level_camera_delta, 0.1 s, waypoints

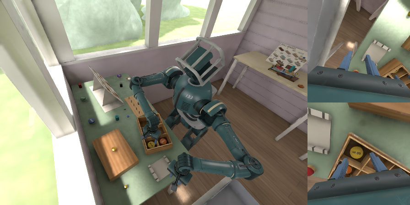R 45 859 502, 0 100 0, -88 0 47, 66. L 176 792 239, -1 100 0, -75 -1 66, 40. Base. Camera 949, 5 70 71, 100 -8 0

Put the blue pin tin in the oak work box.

R462496515497508503500 L500500501500501500500 B499500500
